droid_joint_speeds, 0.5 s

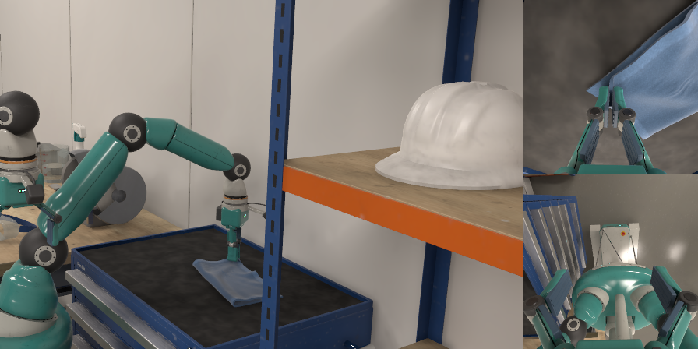R joints -42 36 56 -15 102 41, 437 31 1195, 0 0 -100, 0 -100 0, 96. L joints 74 11 86 -6 64 -38, 166 659 990, 0 0 -100, 57 -82 0, 3. Torso joints 530. Camera 1561 -313 1597, -78 59 -22, 59 80 4

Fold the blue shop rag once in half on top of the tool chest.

[0.00, 0.00, 0.00, 0.00, 0.00, 0.00, 0.00, 0.00, 0.00, 0.01, 0.00, 0.00, 0.00, 0.73, 0.000]
